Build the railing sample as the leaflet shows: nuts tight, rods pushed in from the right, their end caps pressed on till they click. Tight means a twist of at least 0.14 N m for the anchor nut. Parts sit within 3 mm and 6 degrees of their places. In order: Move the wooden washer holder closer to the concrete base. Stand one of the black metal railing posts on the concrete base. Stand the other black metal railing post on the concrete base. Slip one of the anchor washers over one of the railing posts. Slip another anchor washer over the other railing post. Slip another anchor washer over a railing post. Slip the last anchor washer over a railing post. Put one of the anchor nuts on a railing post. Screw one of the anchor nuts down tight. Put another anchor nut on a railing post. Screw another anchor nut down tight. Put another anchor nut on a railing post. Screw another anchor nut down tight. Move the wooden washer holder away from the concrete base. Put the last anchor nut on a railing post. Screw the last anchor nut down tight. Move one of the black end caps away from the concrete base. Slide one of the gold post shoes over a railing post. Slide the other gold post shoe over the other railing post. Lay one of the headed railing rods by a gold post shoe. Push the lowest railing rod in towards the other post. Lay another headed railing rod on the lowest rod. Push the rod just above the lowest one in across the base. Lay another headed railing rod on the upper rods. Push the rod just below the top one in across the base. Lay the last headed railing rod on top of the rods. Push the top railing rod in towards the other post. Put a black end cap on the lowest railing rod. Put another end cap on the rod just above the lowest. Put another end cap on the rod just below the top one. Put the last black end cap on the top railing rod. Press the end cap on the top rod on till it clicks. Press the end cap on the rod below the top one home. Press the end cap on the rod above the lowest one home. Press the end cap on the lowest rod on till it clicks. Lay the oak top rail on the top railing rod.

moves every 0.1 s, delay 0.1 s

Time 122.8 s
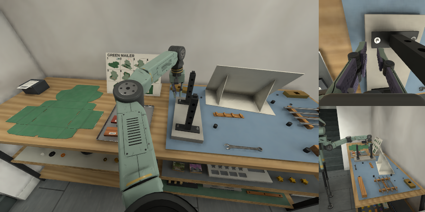C542 R530608405512599498598488483020e476560329

R474457482
R480456480
R485456479
R491454477
R497454476
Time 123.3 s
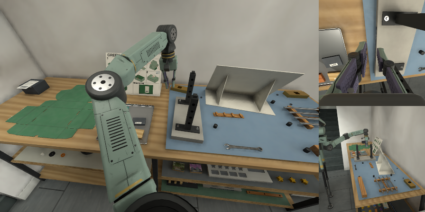C542 R517584395512599499598488483020e465548321

R505455474e500474487
R512458472
R520464472
R526471474
R528479479
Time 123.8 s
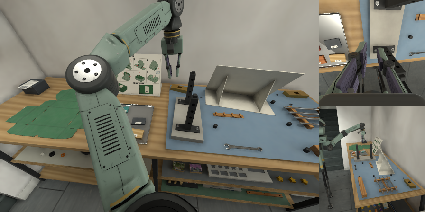C542 R521561381512599499598488483020e464535314

R524487484
R517494490
R511497494
R505499497
hold
